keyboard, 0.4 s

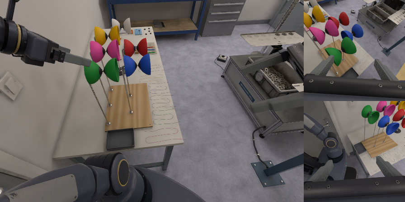R 215 217 219, -74 65 16, 25 4 97, 110. L -224 243 365, 51 68 54, 78 -9 -62, 103. Camera 1556, 0 78 63, 100 0 0

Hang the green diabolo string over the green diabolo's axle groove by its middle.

L> d50 f25 w4 i2 e4 l1 x18
